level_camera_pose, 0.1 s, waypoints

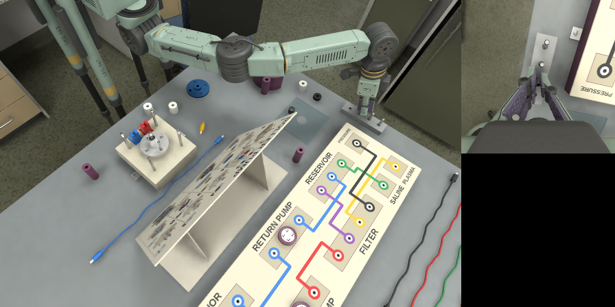R 444 735 561, 24 96 -13, -47 0 -88, 7. Base. Camera 783, 2 88 47, 100 -3 0
R611684390524596487453500412007 B500500500

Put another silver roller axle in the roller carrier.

R611678390525596487453501412000 B500501500
